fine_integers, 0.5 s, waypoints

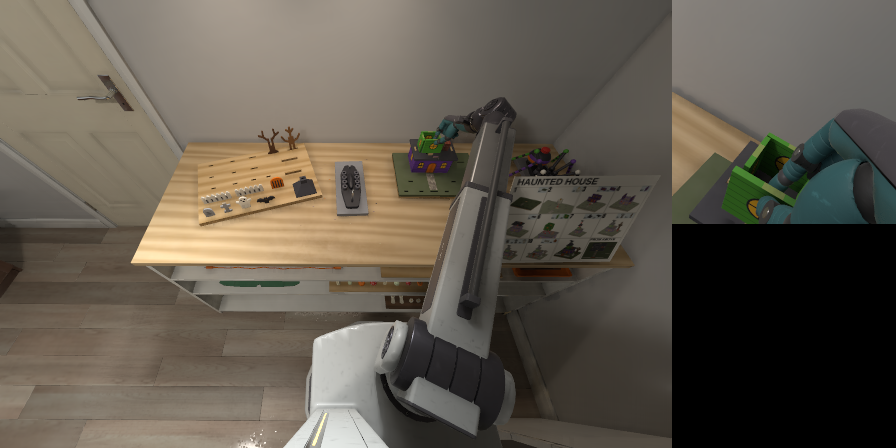R 780 -204 183, 0 31 -95, 100 7 3, 0, tips 22 42 121, 21 61 122, 5 29 74, -8 26 70, -17 29 63. Base. Head 0 57. Camera 24 170 800, 54 0 -84, 0 -100 0
78015,-20362,18298,-19775,-21352,-3401,0,2222,4247,12063,2143,6056,12210,549,2882,7362,-807,2610,7021,-1745,2875,6312,0,0,0,-5,9996

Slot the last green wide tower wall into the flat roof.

79900,-20330,17402,-19729,-21303,-3492,52,2270,4503,11975,2121,5728,12131,552,2876,7359,-839,2562,6849,-1667,2954,6442,1,6,0,-3,9989
